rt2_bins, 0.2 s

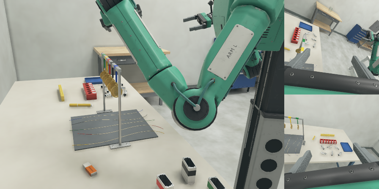R 231 -477 1288, 94 21 -25, 30 -87 38, 110. L 497 100 1309, 5 -95 -31, -91 -17 38, 110. Base. Camera 313 949 1338, 12 -93 -34, -99 -14 2

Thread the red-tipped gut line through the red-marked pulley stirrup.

0 136 124 121 116 136 131 0 130 128 124 134 135 128 0 128 128 128
